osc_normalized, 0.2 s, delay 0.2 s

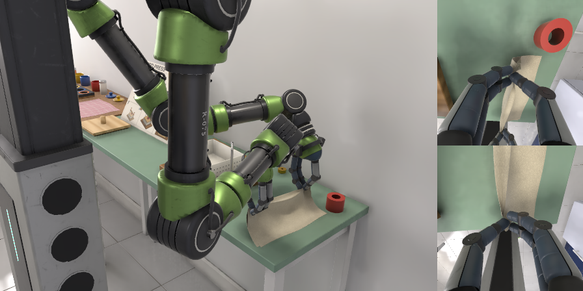R 372 -82 75, 0 -1 -100, 1 -100 1, 0, tips 0 -10 145, 12 3 146, -12 4 147. L 573 -81 75, 0 -1 -100, 0 -100 1, 0, tips 0 8 146, 12 -4 147, -12 -3 147. Base. Camera -292 -703 631, 60 70 -39, 76 -65 1

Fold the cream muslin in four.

[0.001, 0.113, -0.058, 0.000, 0.000, 0.000, 1.00, 0.000, 0.000, 0.000, 0.000, 0.000, 0.000, 0.000, 0.000, 0.000, 0.001, 0.108, -0.054, 0.000, 0.000, 0.000, 1.00, 0.000, 0.000, 0.000, 0.000, 0.000, 0.000, 0.000, 0.000, 0.000, 0.000, 0.000, 0.000]
